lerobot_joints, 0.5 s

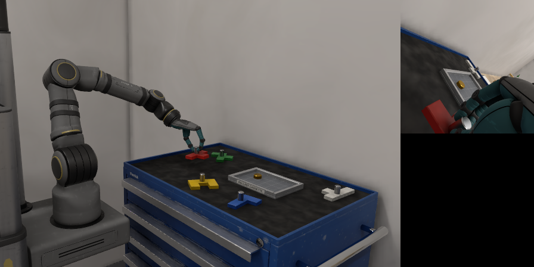R joints 87 -30 89 116 -29 48 88, 463 -47 73, 13 -27 -96, 41 -86 29, 9, tips 13 29 104, 19 50 105, 5 50 105. Torso joints 523. Base. Camera -371 -1009 437, 64 73 -24, 75 -66 3
{"j1.pos": 87.5, "j2.pos": -29.6, "j3.pos": 89.4, "j4.pos": 116.0, "j5.pos": -28.7, "j6.pos": 47.9, "j7.pos": 88.4, "grip.pos": 11, "thumb_x.pos": 12.9, "thumb_y.pos": 28.6, "thumb_z.pos": 104.2, "index_x.pos": 19.5, "index_y.pos": 49.6, "index_z.pos": 105.1, "middle_x.pos": 4.7, "middle_y.pos": 49.9, "middle_z.pos": 104.6, "t1.pos": 522.6, "forward.pos": 0.0, "left.pos": 0.0, "turn_left.pos": 0.0}

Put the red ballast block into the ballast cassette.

{"j1.pos": 72.3, "j2.pos": -18.0, "j3.pos": 62.1, "j4.pos": 127.5, "j5.pos": -39.8, "j6.pos": 19.3, "j7.pos": 68.3, "grip.pos": 0, "thumb_x.pos": 12.9, "thumb_y.pos": 45.6, "thumb_z.pos": 98.3, "index_x.pos": 18.1, "index_y.pos": 41.4, "index_z.pos": 102.2, "middle_x.pos": 4.5, "middle_y.pos": 42.0, "middle_z.pos": 101.0, "t1.pos": 522.7, "forward.pos": 0.1, "left.pos": 0.0, "turn_left.pos": 0.0}
